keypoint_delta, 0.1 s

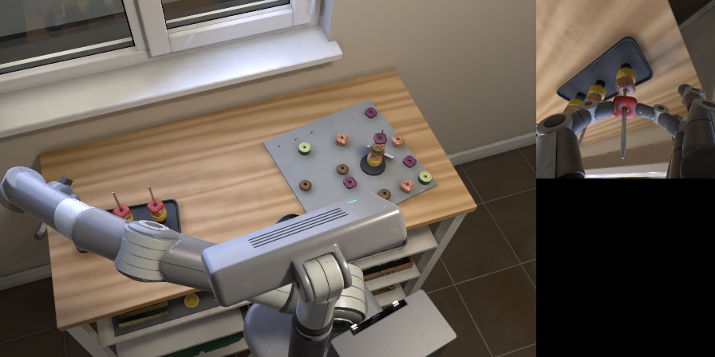R -508 1296 731, 17 93 33, -89 0 45, 32, tips 0 -29 158, 30 95 176, 0 25 160, -30 96 176. Base. Camera 2266, 0 84 54, 100 0 0

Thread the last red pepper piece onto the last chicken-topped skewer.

R495531490497490528523489515t500501499i500500500m500498499r500500500 B500500500
